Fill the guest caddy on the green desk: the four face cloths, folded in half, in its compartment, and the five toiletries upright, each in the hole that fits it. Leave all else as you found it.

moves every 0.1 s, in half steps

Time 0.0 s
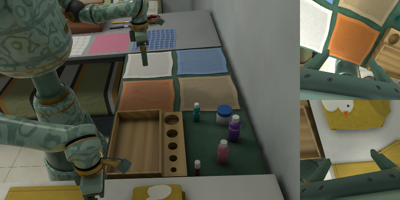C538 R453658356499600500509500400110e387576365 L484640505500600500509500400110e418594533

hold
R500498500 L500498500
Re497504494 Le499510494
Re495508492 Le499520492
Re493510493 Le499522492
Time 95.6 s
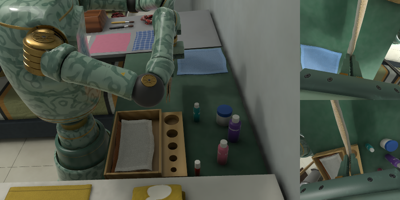C538 R508641468500600500600500495006e490604400 L511641518500600500400500505004e475606577

hold
hold
hold
hold
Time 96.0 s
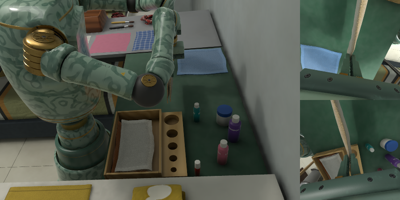C538 R508641468500600500600500495006e490604400 L511641518500600500400500505004e475606577

hold
hold
hold
hold
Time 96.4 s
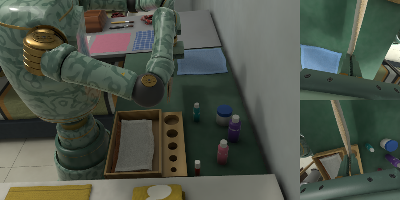C538 R508641468500600500600500495006e490604400 L511641518500600500400500505004e475606577

hold
hold
hold
hold
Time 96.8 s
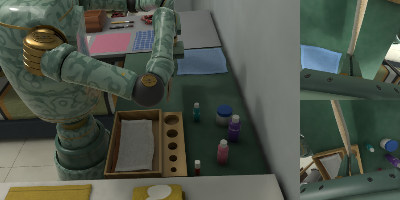C538 R508641468500600500600500495006e490604400 L511641518500600500400500505004e475606577

hold
hold
hold
hold
hold
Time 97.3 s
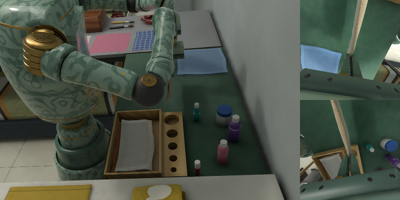C538 R508641468500600500600500495006e490604400 L511641518500600500400500505004e475606577

R497498486 L497498486
R496498470 L496498470
R494500452 L494498452
R493500440 L493500440
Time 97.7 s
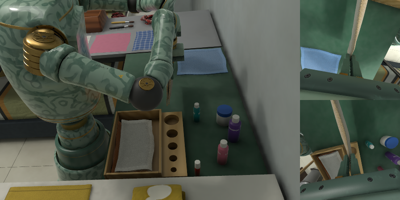C538 R507641462500600500600500494006e488604395 L510641512500600500400500505004e477605573

R493498434 L493500434
R493498434e467504445 L493498434e516502447
R491500435 L493498434
R493500434 L493498436
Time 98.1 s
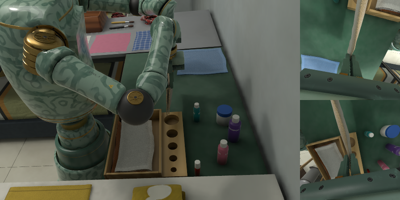C538 R506641448500600500600500495006e481605383 L509641498499600500400499505004e481605562

R493498434 L495498436
R493498434 L495498434
R495500436 L493498434e507502441
R495500434 L493498436
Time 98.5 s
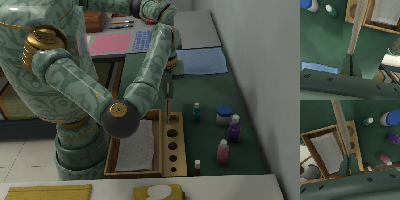C538 R504641436500600500600500494006e473604372 L508641486499600500400499505004e483604549

R493498434498500500500 L495500436
R493498434e453496460 L495498434
R493500436 L493500436
R495502434 L493502436
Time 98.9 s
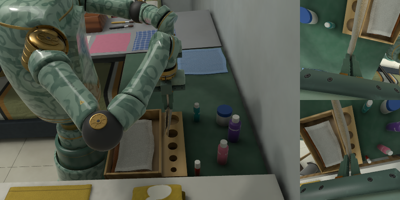C538 R503641420500600500600500495006e463602363 L507641470499600501400499505004e483603536

R495504436 L495504436
R495506436 L497506436
R495506434 L495506434e480504433
R495506436 L495506438
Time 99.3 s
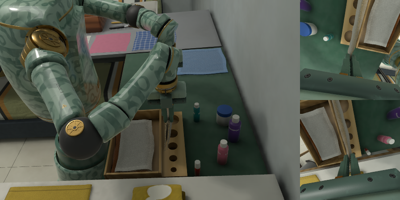C538 R502642408499600500600501495006e453599356 L506642458499600501400499505004e480602522

R496506448 L496506448
R497504464 L497504464
R499502482 L499502482
hold
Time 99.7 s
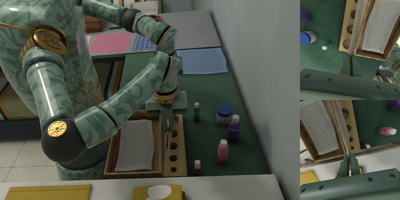C538 R502644398499600500600501495006e447596352 L505643448499600501400499505004e477601513

hold
L500498502
hold
hold
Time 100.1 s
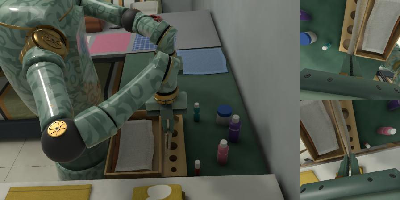C538 R502644398499600500600501494006e447596352 L505643448499600500400499505004e477602513

R498498500
hold
hold
L498498502
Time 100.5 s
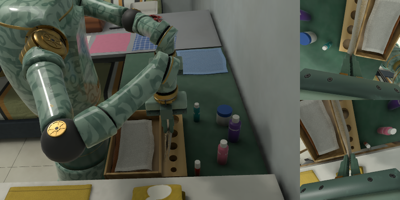C538 R502644398499600500600501494006e447596352 L505643448499600500400499505004e477601513

hold
L500498500
hold
hold
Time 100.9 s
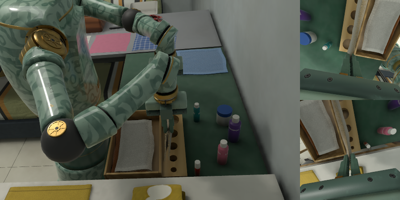C538 R502644398499600500600501494006e447596352 L505643448499600500400499505004e477601513

hold
hold
R498506500 L498508500
R498516500 L498516500
